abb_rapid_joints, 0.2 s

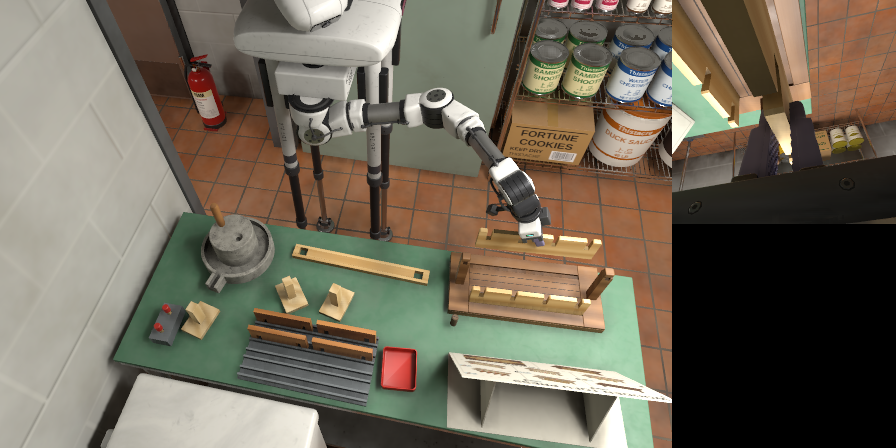R joints -101 102 86 71 -76 -86 -63, 494 657 202, -4 45 -89, -100 -5 2, 12. Torso joints 671. Base. Camera 1291 368 1321, -55 -18 -82, -22 97 -6
MoveAbsJ [-100.9,102.1,86.5,70.8,-75.6,-85.8,-62.9], vmax, fine, tool0;
g_MoveTo 11.5;
Set_torso [671.4];
Set_base [0.0,0.0,0.0];

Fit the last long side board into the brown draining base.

MoveAbsJ [-102.0,98.3,89.2,73.3,-72.6,-82.2,-65.3], vmax, fine, tool0;
g_MoveTo 0.5;
Set_base [-0.2,-0.2,0.0];
